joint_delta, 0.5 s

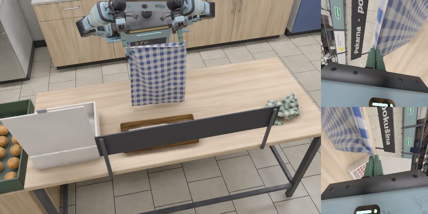R joints 155 30 -76 77 81 -97 -44, 606 -194 492, 69 1 -72, 72 -1 69, 2. L joints 156 22 -82 78 82 -93 -35, 608 112 461, 69 -1 -72, -72 1 -69, 2. Torso joints 362. Base. Camera 1964 -249 1386, -69 12 -71, 20 98 -3

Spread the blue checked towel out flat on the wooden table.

R502460498407465536448498 L499463499407469529442498 B500500500
